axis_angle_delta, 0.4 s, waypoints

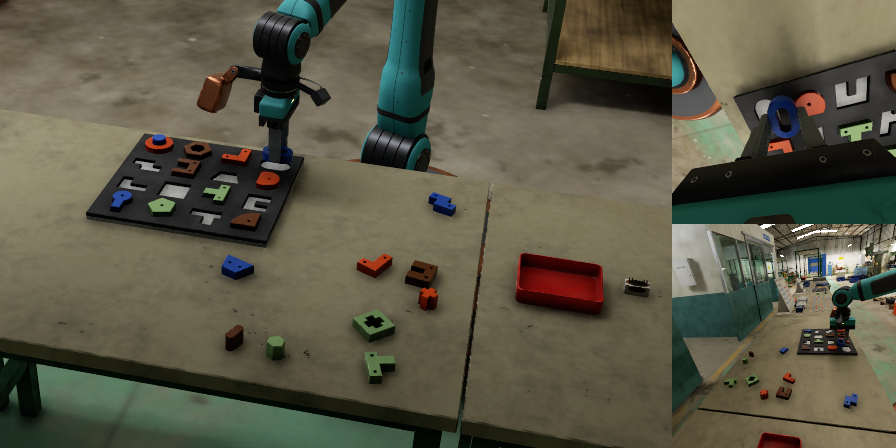R 520 -236 67, 0 0 -100, 99 -17 0, 37. Camera 2238 -70 1040, -84 -2 -55, -7 100 6

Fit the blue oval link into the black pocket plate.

position: -3.4 -0.7 -2.5; rotation: -0.07 0.09 0.99 2.7; gripper: 0.0
